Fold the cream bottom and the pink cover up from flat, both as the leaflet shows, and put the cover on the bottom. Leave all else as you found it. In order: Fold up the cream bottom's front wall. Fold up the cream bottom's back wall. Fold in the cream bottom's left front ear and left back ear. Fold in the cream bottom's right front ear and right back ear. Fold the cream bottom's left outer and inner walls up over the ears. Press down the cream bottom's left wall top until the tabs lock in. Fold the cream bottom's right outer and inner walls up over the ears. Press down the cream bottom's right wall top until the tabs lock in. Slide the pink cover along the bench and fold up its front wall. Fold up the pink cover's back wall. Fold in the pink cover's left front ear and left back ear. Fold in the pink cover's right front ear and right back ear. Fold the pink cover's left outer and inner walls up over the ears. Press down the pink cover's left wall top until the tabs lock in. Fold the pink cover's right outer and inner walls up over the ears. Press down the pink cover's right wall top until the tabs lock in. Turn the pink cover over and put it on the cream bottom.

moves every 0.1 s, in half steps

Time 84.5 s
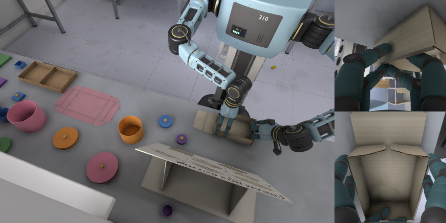C556 R561686362500600500533500594109t519435631i519560632m481559632r481434631e510623419 L592685353480576561405501468005t518515631i519494630m481493632r481501627e667614349

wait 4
L504520506t501490497i500514495m500516492r500495499
L507520505t501492497i500512496m500514493r500497500
L511522504t501493497i500511496m500512494r500498500
Rt500511504i500487503r500518504 L514522503t501494498i500509497m500511495r500499501
L515522501m500509496
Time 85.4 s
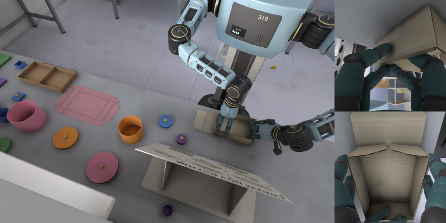C556 R561685362500600500533500594109t519435631i519560632m481559632r481434631e511623419 L592685353479576561405500468005t518517631i519495630m481495631r481506630e667614350

L515520501t501493498i500507498m500507497r500496498
L513516500i500507498r500493497
Lt501493498i500507498m500501500
Li500506498m500499501
hold
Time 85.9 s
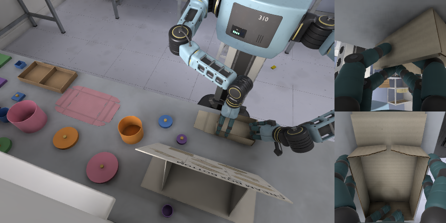C556 R562685362500600500534500594109t518435631i519560632m481559632r481435631e511623419 L593686353479576562405500467007t518517631i519494631m481502627r481513632e668614350

Lt501494498r500490496
hold
hold
L506514500m500498502
L506520500
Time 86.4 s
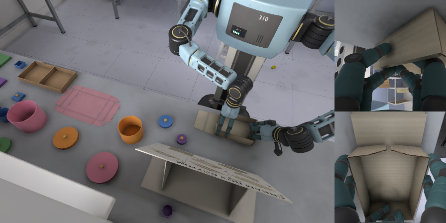C556 R562685362500600500534500594109t518435631i519560632m481559632r481435631e511623419 L593686353479576562405500467007t518517631i519494631m481503627r481513632e668614350

L506524500
L506526500
hold
hold
hold
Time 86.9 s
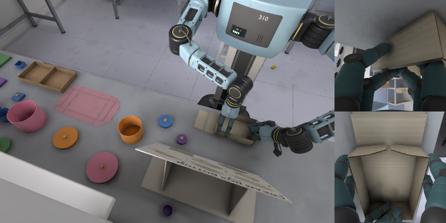C556 R562685362500600500534500594109t518435631i519560632m481559632r481435631e511623419 L593688353479576561405500467008t519517631i519493631m481508625r481516633e667615349

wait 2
L503510503t500496499i500505498m500494503r500490497
L499500504t500498499i500502499m500498501r500497499
L499492504t500501500i500499500m500499500r500501500
L499486504t500503500i500497500m500497501r500503500
L497480501502504505500t500505500i500495500m500494501r500504499
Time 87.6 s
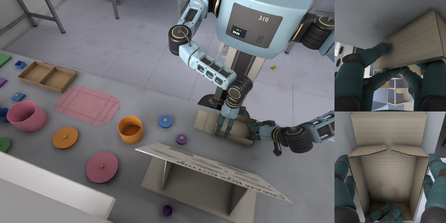C556 R561685361500600500534500594109t518435631i519561632m481560632r481435631e511623419 L593687353479576561406501467013t518520631i519491631m481506625r481519634e668614350

L496476499503512510500t500511499i500482499m500473504r500507498
L496476494503530510500t500511499i500486499m500473505r500505498
L494480492502548507500t500504500m500479504r500502499e444492478
L493488491499562504500t500496500i500497500m500487503r500500499
L492492493497568501500t500494500
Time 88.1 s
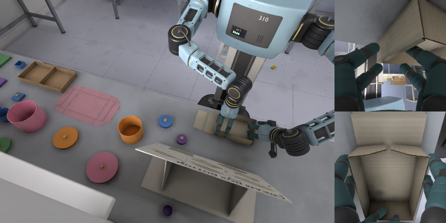C556 R561686362500600500534500594109t519435631i519561632m481560632r481435631e510623419 L592683351492575566400496492033t518526631i519477631m481479631r481524631e662613347

L494496494494572498500m500497501
L496500494492572497500t500498500
L496506494479560499500
L496510494464546504500
L498516495450526510500
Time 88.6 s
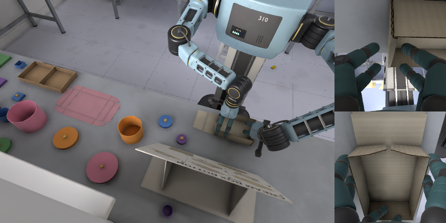C556 R561686361500600500534500594109t519435631i519561632m481560632r481435631e510623419 L592684350517582555405498532031t518523631i519477631m481477631r481523631e650612345

L498520495440512515500
L497520497441502517500
L496516499449500518500
L497510501466498513500
L497504501
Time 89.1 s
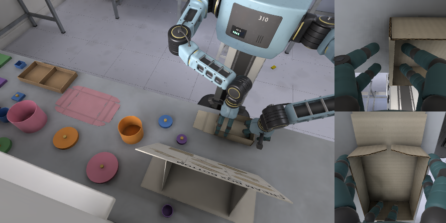C556 R561686362500600500534500594109t519435631i519561632m481560632r481435631e510623419 L591688348509596525406500535031t518523631i519477631m481477631r481523631e657609346

hold
L499500502497500501500
Rr500518505
hold
Lt500496500i500505500m500505500r500495500
L499500502
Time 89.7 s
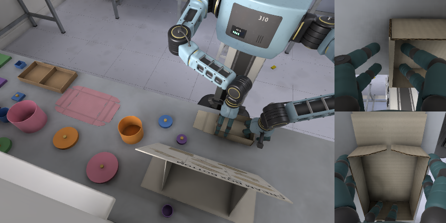C556 R561686362500600500534500594109t519435631i519561632m481560632r481435631e510623419 L591688348508597523406500534029t518522631i519477631m481478631r481523631e658609346

L499502502t500496500i500505500m500505500r500495500
L499504502t500496500i500505500m500505500r500495500
L499504502t500496500i500505500m500505500r500495500
Lt500496500i500505500m500505500r500495500
L501502503t500496500i500505500m500505500r500495500
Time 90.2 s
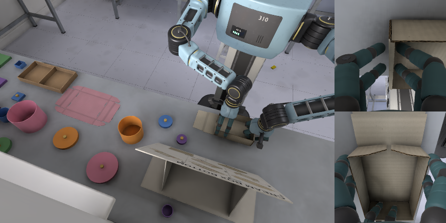C556 R561686362500600500534500594109t519435631i519561632m481560632r481435631e510623419 L591689348508597523406500534013t518515631i519486631m481486631r481514631e658609346

Lt500496500i500505500m500505500r500495500
Lt500496500i500505500m500505500r500495500
Lt500496500i500505500m500505500r500499500
Lt500498500i500505500m500505500r500501500
Lt500501500i500505500m500501500
Lt500494497i500508496m500509496r500489496
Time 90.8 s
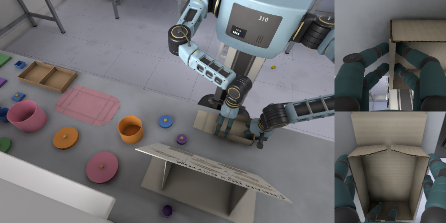C556 R561686362500600500534500594109t519435631i519561632m481560632r481435631e510623419 L592689348508597523406500534004t518512631i519492632m481492632r481513631e658609346

Lt500483492i500522487m500523486r500473486
Lt500474486i500533475m500534475r500463475
Lt500474484i500535472m500536471r500462471
L499498502i500535472m500536472r500462472
Rt500507502i500490502m500485503r500514504 Lr500463472
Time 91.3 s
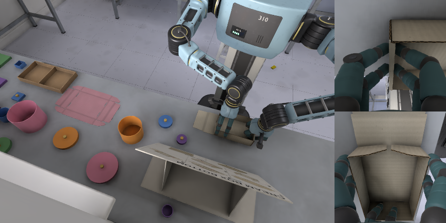C556 R561685362500600500534500594109t519435631i519561632m481560632r481435631e510623419 L591689348508597523406500534000t518509630i519494630m481494630r481509631e658609346

Rt500502501i500497501m500495502r500505502
R499498502t500499500i500501500m500501500r500499500
R499496502t500497499i500503500m500503500r500497499
R499490504t500496498i500504499m500504500r500496498
R502466507m500503500
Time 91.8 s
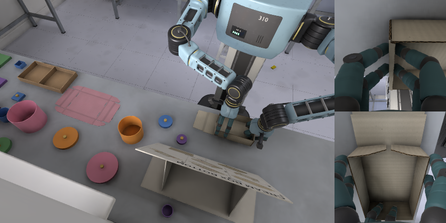C556 R561685361500600500534500594111t519431630i519565632m481564632r481431629e510623419 L591689348509597523406500535000t518509630i519494631m481494630r481509631e658609346

R509442516i500503498m500504498
R531444539i500503499m500504498
R553462566i500503498m500504498
R569480586502502501500i500503499
R573492594i500502499m500502499
